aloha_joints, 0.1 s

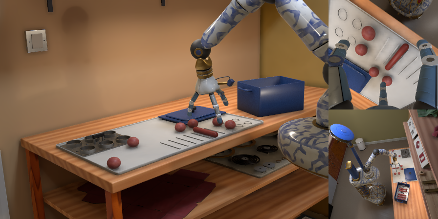R joints -18 34 0 100 -16 51 -61, 512 97 86, 1 -22 -98, -1 98 -22, 142, tips 0 -87 144, 76 43 144, -75 43 144. Torso joints 580. Base. Camera -552 1283 505, 72 -64 -25, -67 -74 -4
[-0.323, 0.590, 0.004, 1.748, -0.276, 0.889, -1.070, 1.00, 0.000, -0.087, 0.144, 0.076, 0.043, 0.144, -0.075, 0.043, 0.144, 0.580, 0.000, 0.000, 0.000]

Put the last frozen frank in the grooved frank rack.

[-0.325, 0.607, 0.001, 1.750, -0.277, 0.873, -1.057, 1.00, 0.000, -0.088, 0.144, 0.076, 0.044, 0.144, -0.076, 0.043, 0.144, 0.580, 0.000, 0.000, 0.000]
